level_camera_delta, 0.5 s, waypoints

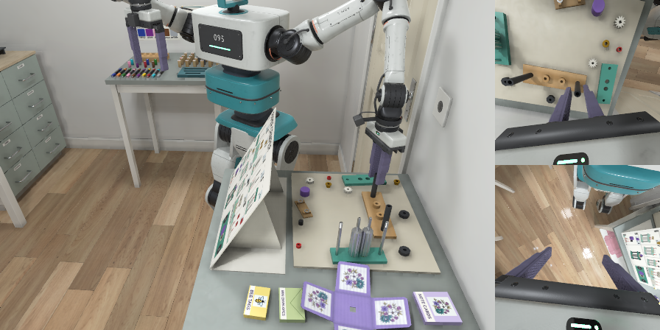R -329 373 1200, 0 100 0, 76 0 -65, 128. L 369 647 908, 0 100 0, -24 0 97, 30. Base. Camera 1539, -2 55 84, 100 3 0

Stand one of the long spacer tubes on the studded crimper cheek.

R500500500 L500500500500500500479 B500500500
